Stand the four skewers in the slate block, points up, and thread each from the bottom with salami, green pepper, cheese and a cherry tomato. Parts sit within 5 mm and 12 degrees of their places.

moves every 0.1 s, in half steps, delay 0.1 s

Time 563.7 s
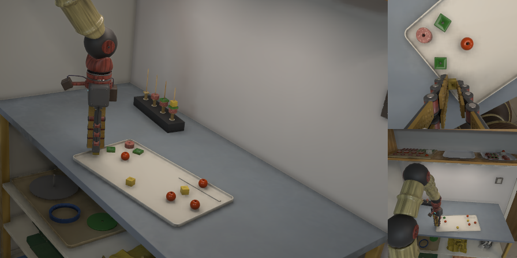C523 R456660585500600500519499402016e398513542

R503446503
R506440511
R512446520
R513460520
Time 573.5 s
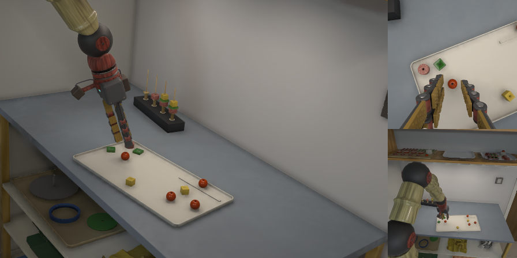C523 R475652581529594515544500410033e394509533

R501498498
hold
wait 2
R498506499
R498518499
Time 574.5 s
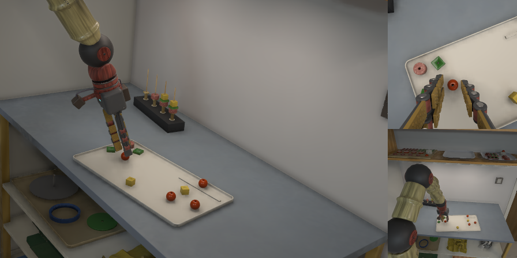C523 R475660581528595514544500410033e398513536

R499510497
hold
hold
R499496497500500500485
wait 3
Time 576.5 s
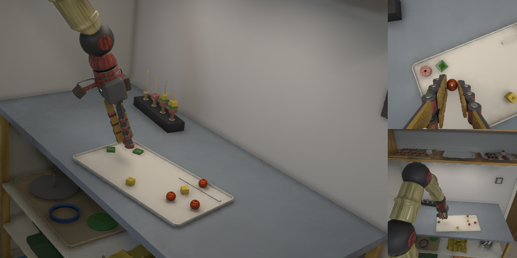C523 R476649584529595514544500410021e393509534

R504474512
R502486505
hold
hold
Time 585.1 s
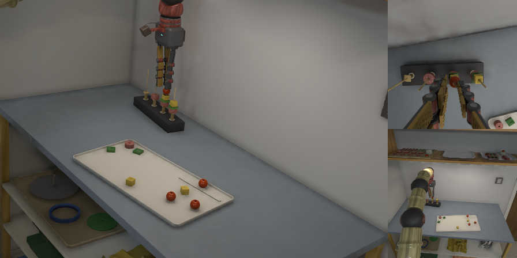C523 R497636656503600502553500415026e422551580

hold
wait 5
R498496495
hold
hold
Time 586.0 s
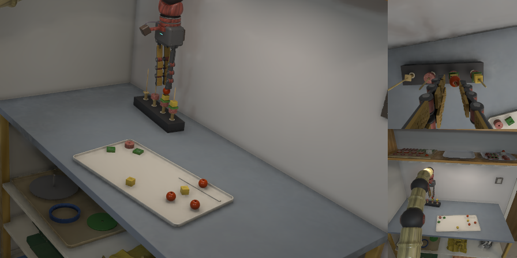C523 R497636656503600502553500415026e422550579

R497494497
hold
R497494497
R495488496
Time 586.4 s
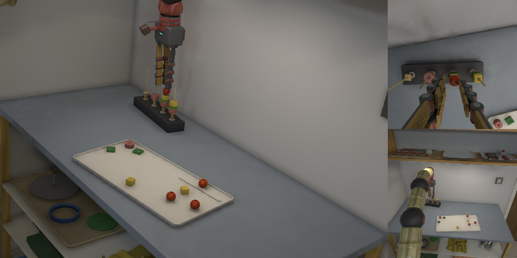C523 R496635656503600502553500415026e421550579

R492478493
R475472481
R456472470
R446472463
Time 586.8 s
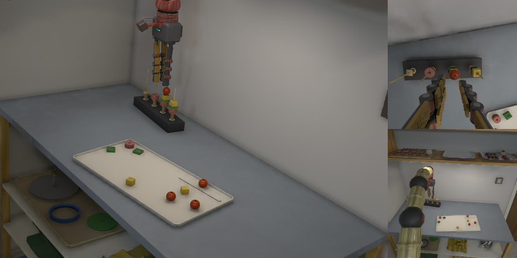C523 R492631653503600502553500415026e417541576

R449476460
R464486449501506498500
R484496433501514498507
R505504412499520497500
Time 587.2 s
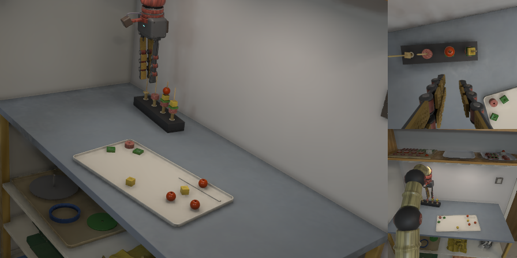C523 R484629642505600503548500412026e410528568

R519510398500520496500
R528514393500518496500
R534516393500518496500
R537518392500520496500
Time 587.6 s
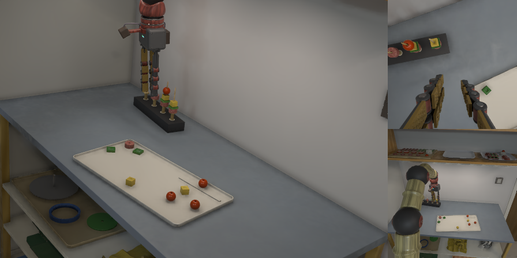C523 R490632620508600502536499407033e410521556

R537520392499522493500
R538518393499524493500
R536518394499522493500
R538518394499522493500
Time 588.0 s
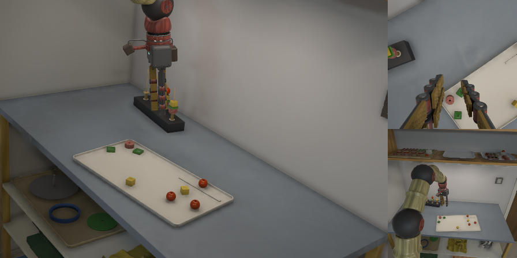C523 R498637598513599500520498402033e411518546

R536518394500522494500
R536520394500522494500
R538518394499524493500
R536520394499524493500
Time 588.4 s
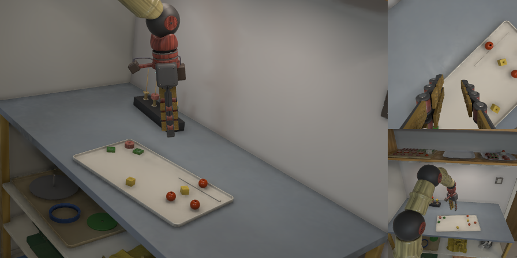C523 R506642575517599498503497400033e414518538

R538518394500522494500
R537520392500522494500
R538520393500522494500
R538518394499522493500
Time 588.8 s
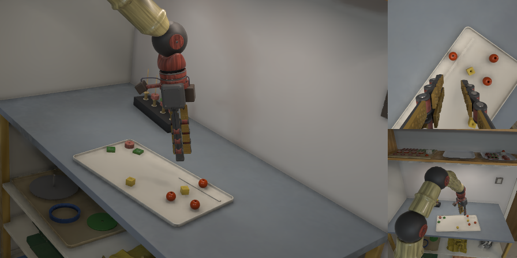C523 R514647552520598496486499401033e417519529

R536516398499522493500
R531514411500520494500
R525512426500516494500
R516508448500512496500
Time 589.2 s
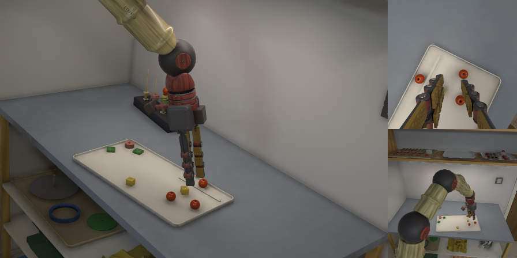C523 R521651533524597493472500404033e421521522

R508504469
R503500488498502499500
hold
hold
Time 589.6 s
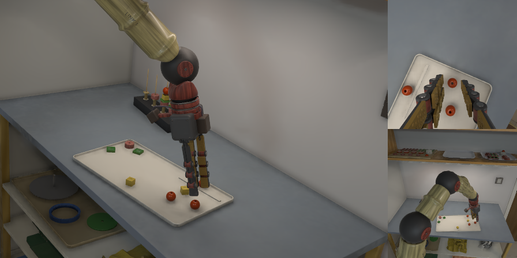C523 R522652529524597492469500405033e422522520

hold
hold
R500496500
R500500500
R498510499501502498500
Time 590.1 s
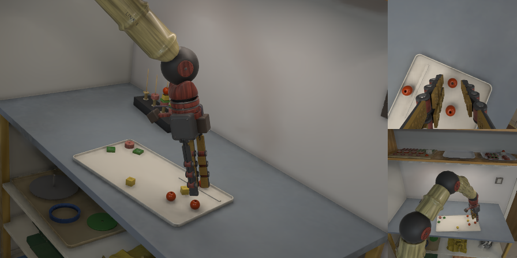C523 R523652529524597492469500405033e423522520

R498524499
R498538499
R500538500
R498532499
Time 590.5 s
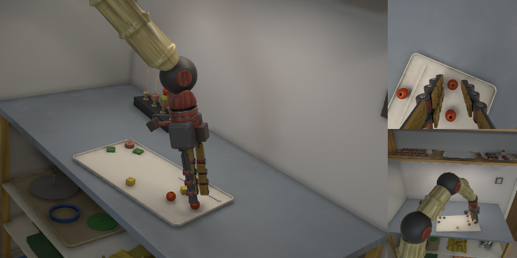C523 R523660529524597492468500405033e425526521

R497516501
hold
hold
R498496499
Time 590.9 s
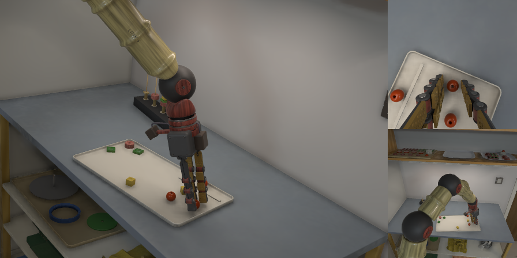C523 R522662529525597492468500405033e426527521

R498498499500500500483
hold
R498496499
hold
hold
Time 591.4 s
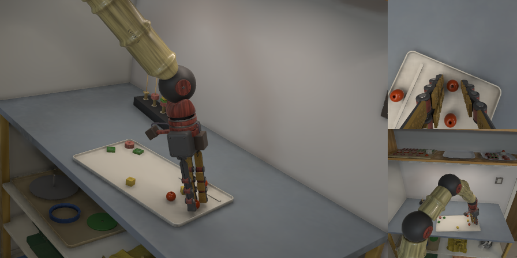C523 R522662529525597492468500405029e426527521

hold
hold
hold
hold
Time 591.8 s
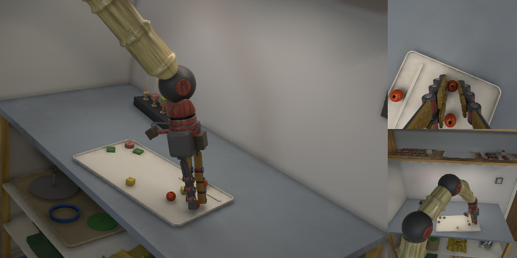C523 R522662529525597492468500405020e426527521

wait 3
R499496502
hold
R499498502
hold
hold
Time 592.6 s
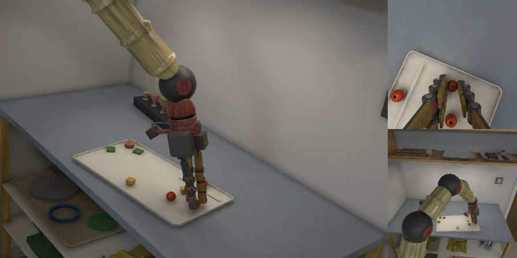C523 R523662529525597492468500405020e427527521

R497488501
R497478501
R499458502
R498444506
R495440517
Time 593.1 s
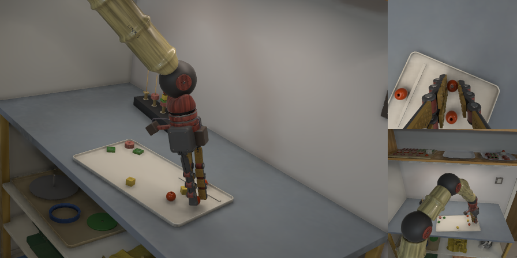C523 R523657530525596492468500405020e423523521

R492448527
R495460524
R496474516
R498488506
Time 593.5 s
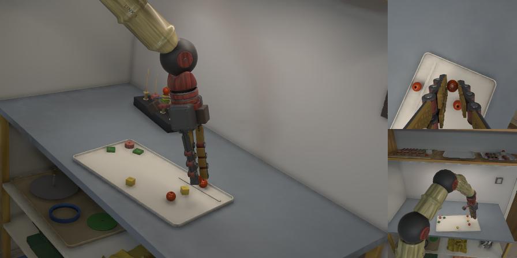C523 R522647534525597491468500405020e420520522

hold
hold
R496494509500498500500
R494492521500494500500
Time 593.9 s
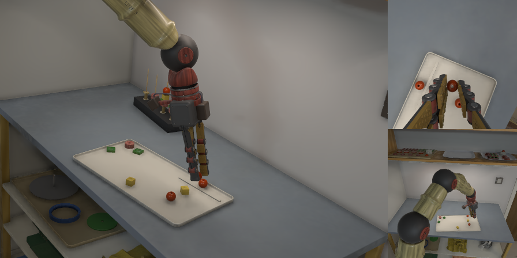C523 R522647535525597492468500405020e420520523

R492486542500490500500
R489482560500486500500
R485476580500482500500
R481474596500478500500
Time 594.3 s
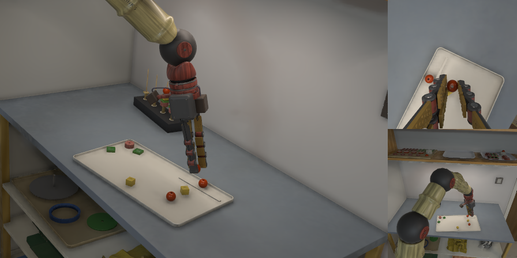C523 R520644545525597493476500403020e418518527

R481472602500476500500
R483472603500474500500
R483474603502474501500
R480474604502476501500
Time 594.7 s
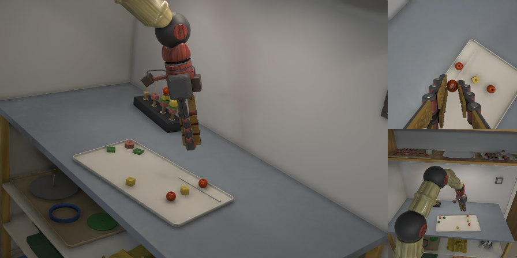C523 R517639567526597497494499400020e415518535

R480472604502476501500
R481472602502476501500
R482474600502476501500
R483472603503476499500
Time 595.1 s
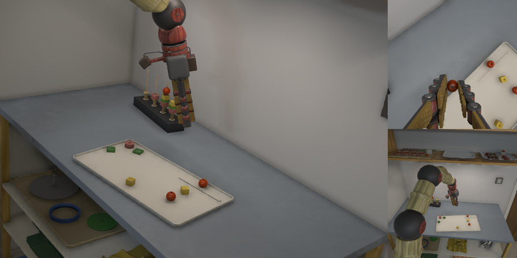C523 R513634590525597502512499401020e413519543

R483472603503474499500
R482472600502474501500
R482472600502476501500
R481472602502476501500
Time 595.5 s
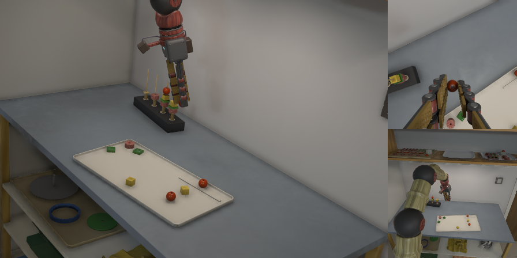C523 R509629612524597507530499405020e413521552

R482472600503476499500
R483474597503476499500
R486476585503480499500
R488480568502484501500
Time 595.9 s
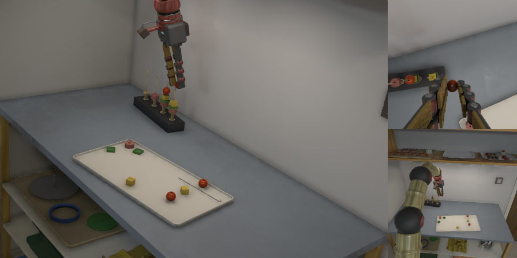C523 R506624634523597512546500411020e413526561

R490484546502488501500
R492490525500492500500
R496492509
hold
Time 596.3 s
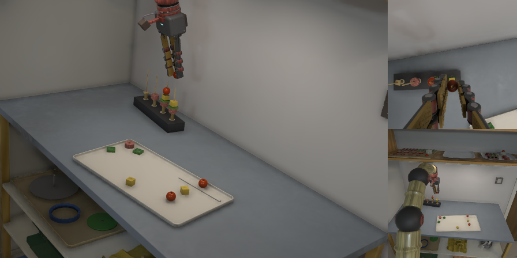C523 R504622643522597513553500415020e413528565

hold
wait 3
R500496496
hold
hold
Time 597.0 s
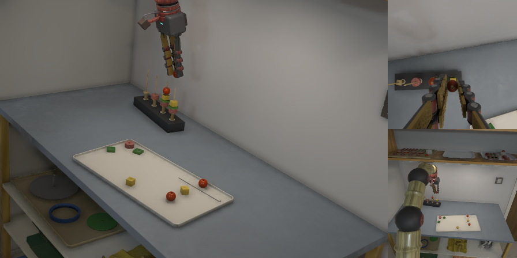C523 R504622643522597513553500415020e413528565

hold
R500506496
R500516496
R499526497
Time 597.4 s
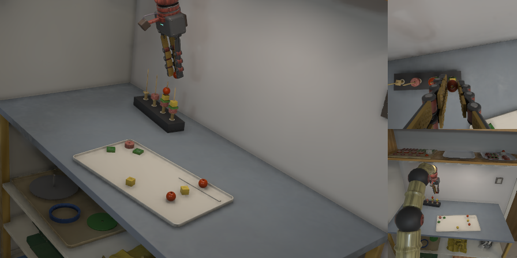C523 R504624643522597513553500415020e414529565

R499526497
R497526497
R499522497
R499526497
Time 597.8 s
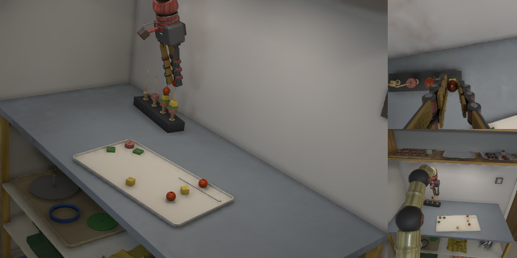C523 R504630643522597513553500415020e415531566

R499532497
R498546495
R498554495
R498550495
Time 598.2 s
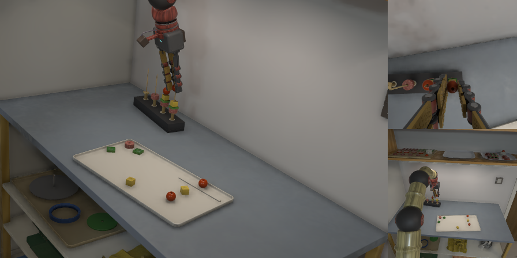C523 R504636643523596514553500415020e416533567

R497538497499500502513
R497520497
R496508494
R498504495500500500500
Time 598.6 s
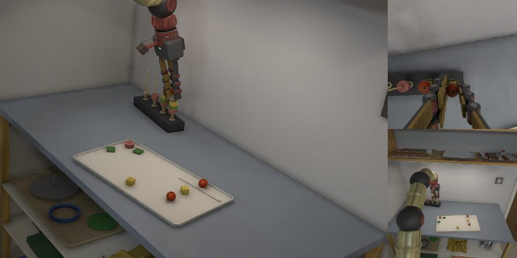C523 R504640643522597513553500415021e416535567

hold
hold
hold
hold
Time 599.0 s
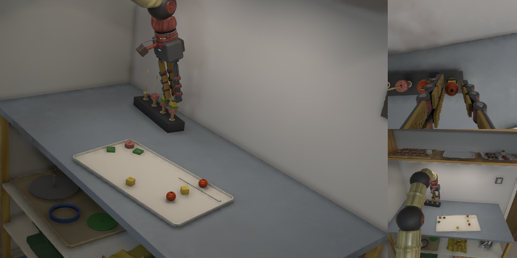C523 R504640643522597513553500415033e416534567

hold
R499492497499500502500
R499488497498500506500
R499480497494500509500
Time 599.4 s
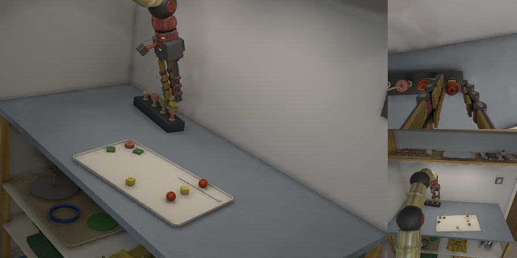C523 R504639643520597513553500415033e417535567

R499476497493500512500
R500472500492500514500
R501472498491500516500
R501472498492500514500
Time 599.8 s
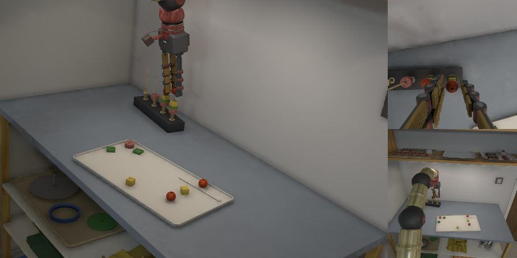C523 R504635643510599507553500415033e421539570

R499474497493500512500
R499478497494500510500
R499484497495500507500
hold
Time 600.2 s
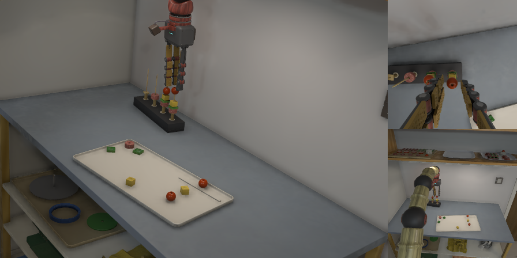C523 R505631643503600502553500415033e424545572

hold
hold
R497496497500500500477
hold
hold
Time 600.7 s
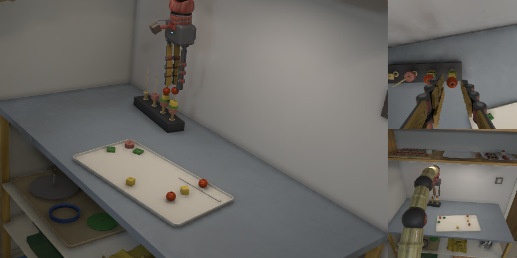C523 R504631643503600502553500415033e424545572

hold
hold
hold
hold
